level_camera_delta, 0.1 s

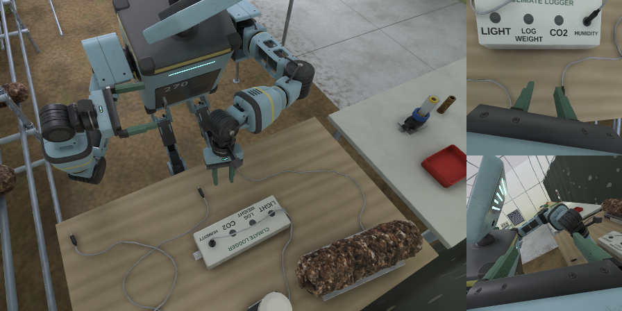R -207 555 528, 91 9 39, 36 25 -90, 110. L -4 809 455, 2 96 -28, -97 -5 -24, 40. Base. Camera 1768, 3 83 56, 100 -3 0

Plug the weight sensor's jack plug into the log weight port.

R500500500 L511505537519498504500 B500500500
